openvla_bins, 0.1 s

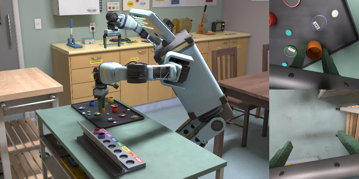R -164 -322 2298, -1 96 29, -80 17 -57, 110. L -188 106 1783, -1 96 29, -24 28 -93, 35. Base. Camera 702, 0 -96 -29

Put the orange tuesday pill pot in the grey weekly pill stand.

128 128 128 128 128 128 255 133 130 110 128 128 128 70 128 128 128
